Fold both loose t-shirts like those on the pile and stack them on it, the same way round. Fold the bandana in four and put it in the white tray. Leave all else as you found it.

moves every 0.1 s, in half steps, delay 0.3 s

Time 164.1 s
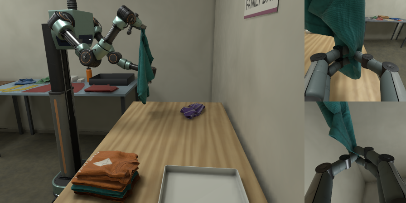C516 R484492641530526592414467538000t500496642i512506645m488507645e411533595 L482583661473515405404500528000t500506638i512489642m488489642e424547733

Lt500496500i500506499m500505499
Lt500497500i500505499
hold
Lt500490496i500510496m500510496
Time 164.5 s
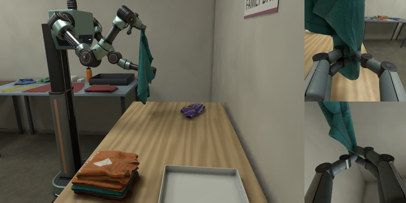C516 R484492641530526592414467538000t500496642i512506645m488507645e411533595 L482584661473515405404500528000t500505640i512491644m488491644e425546733

Li500511496
Lt500486493i500514494m500514494
Lt500485492i500515493m500515494
Li500515493
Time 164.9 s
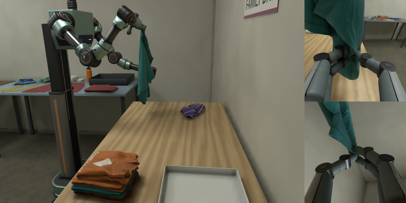C516 R484492641530526592414467538000t500496642i512506645m488507645e411533595 L482583661473515405404500528000t500504641i512491644m488492644e425546733

hold
Lt500485491i500516493m500515493
hold
Lt500484491
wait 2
R493496491496500500500 L500492502501500494500
R489496475492504503500 L504484502501498488500
R486496464489506505500 L506476503502498484500
R484498462489506505500 L506474503502500482500
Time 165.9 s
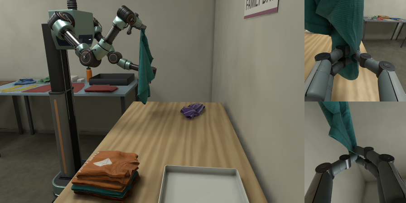C516 R484492641530526592414467538000t500496642i512506645m488507645e411533595 L482584661473515405404500528000t500504642i512492645m488492645e425546733

R484498464490504503500 L506474503502500484500
R484498462490506503500 L510474503502500484500
R484498464489506505500 L512474503502500484500
R484500464489506505500 L512472501502500482500
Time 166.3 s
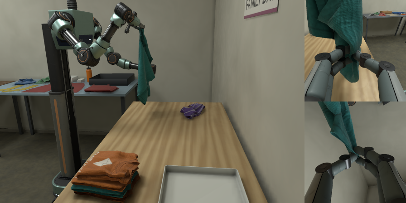C516 R482492634532533589416467543000t500496642i512506645m488507645e409531589 L483580661475519405404509527000t500504642i512492645m488492645e423548733

R484500462489504505500 L514470501500498482500
R482500462489504505500 L514470500500498484500
R482500462490506503500 L514470500502500484500
R482502464490506503500 L516470500502500482500
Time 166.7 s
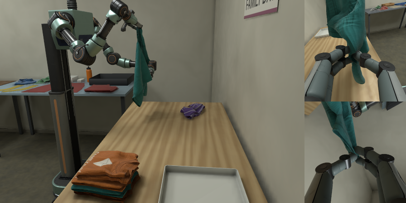C516 R479492626534541585419468548000t500496642i512506645m488507645e406527581 L486575661478523405406520527000t500504642i512492645m488492645e422548733

R484502464489506505500 L516470500502500482500
R484502464487506505500 L516468500502498484500
R482502462487506505500 L518466498502498482500
R480504460487506505500 L518464498500498480500
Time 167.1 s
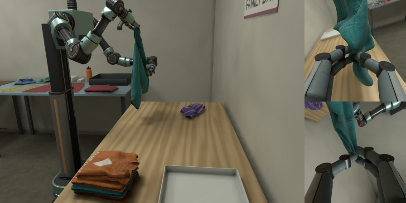C516 R476493618536548580422469554000t500496642i512506645m488507645e401524574 L490569661481526405409531527000t500504642i512492645m488492645e423548733

R481506456485508506500 L523460492500500478500
R479510453483508506500 L525456489502500478500
R479512453485508506500 L528456485502500478500
R479514451485508506500 L530454481502498478500
